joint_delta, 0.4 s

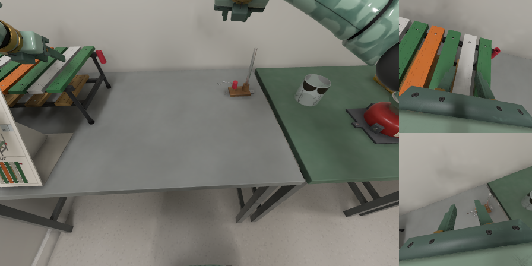R joints 110 21 -73 81 78 -106 -83, 724 -123 311, 78 -11 -62, -15 -99 -1, 43. L joints 111 55 -94 67 97 -58 -148, 742 452 197, 70 1 -71, 1 -100 0, 46. Torso joints 209. Base. Camera 201 -3 456, 63 -3 -78, -4 -100 0

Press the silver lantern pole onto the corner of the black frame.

R498500499499498503499500 L552512467652402464710500 T501 B500500500
